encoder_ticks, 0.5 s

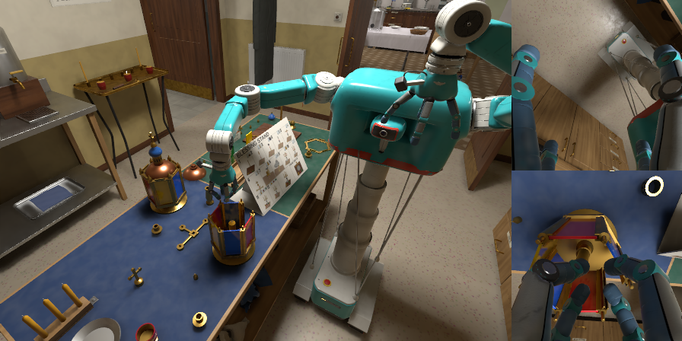R joints 70 61 -66 69 -92 87 61, 553 -415 1031, 1 -1 -100, -77 64 -1, 24, tips 0 -19 123, 19 0 123, 0 19 123, -19 0 123. L joints 114 35 -59 75 -67 115 -17, 414 67 1358, 0 0 -100, 0 -100 0, 126, tips 0 73 123, 73 0 123, 0 -73 123, -73 0 123. Torso joints 544. Base. Camera 1076 28 1645, -69 -41 -60, -51 86 -1
2839,2747,1300,2832,1002,3035,2743,24,0,-19,123,19,0,123,0,19,123,-19,0,123,3344,2451,1379,2897,1289,3357,1855,126,0,73,123,73,0,123,0,-73,123,-73,0,123,544,0,0,2048

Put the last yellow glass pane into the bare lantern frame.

2745,2930,1329,2912,1052,3003,2652,24,0,-19,123,20,0,123,0,18,123,-19,0,123,3344,2451,1379,2897,1289,3358,1855,126,0,73,123,73,0,123,0,-73,123,-73,0,123,544,0,0,2048
